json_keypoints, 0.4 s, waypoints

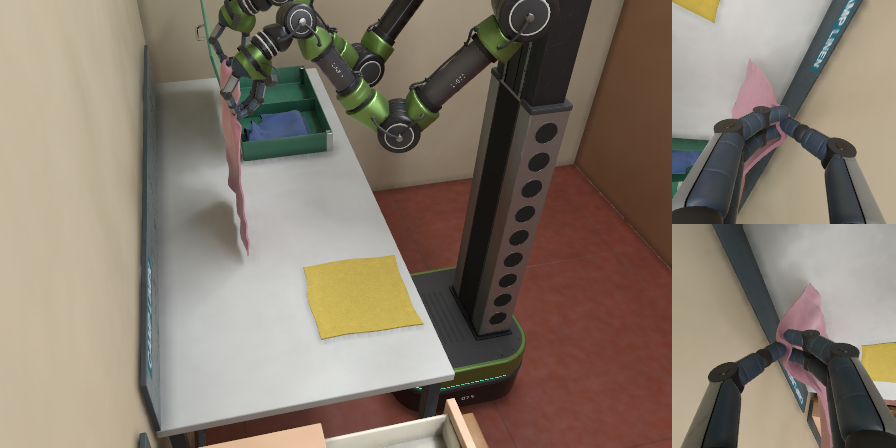R 685 -139 1256, 36 -1 -93, -90 26 -35, 0, tips 0 -5 141, 12 8 144, -12 9 144. L 685 127 1257, 38 4 -92, 86 35 37, 0, tips 0 3 141, 12 -4 143, -12 -7 144. Base. Camera 757 1355 1953, -18 -74 -65, -97 23 1
{"right": {"points": [641.5, -136.9, 1368.3, 693.8, -141.2, 1259.9, 675.8, -136.0, 1252.9], "thumb": [0.0, -5.4, 140.9], "index": [11.5, 8.0, 143.9], "middle": [-11.5, 8.7, 144.2]}, "left": {"points": [639.2, 123.0, 1368.0, 693.4, 131.0, 1260.8, 676.1, 124.0, 1253.4], "thumb": [0.0, 3.4, 141.4], "index": [11.5, -3.7, 143.4], "middle": [-11.5, -6.5, 144.3]}, "base": [0.0, 0.0, 0.000]}

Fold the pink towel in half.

{"right": {"points": [625.9, -138.7, 1336.8, 679.2, -141.5, 1228.8, 661.4, -136.0, 1221.7], "thumb": [0.0, 15.7, 127.7], "index": [11.5, -9.7, 134.9], "middle": [-11.5, -9.6, 134.8]}, "left": {"points": [626.2, 127.0, 1336.8, 679.5, 130.4, 1228.8, 662.1, 123.5, 1221.9], "thumb": [0.0, -18.4, 126.6], "index": [11.5, 13.0, 134.5], "middle": [-11.5, 13.3, 133.7]}, "base": [0.0, -0.1, 0.000]}
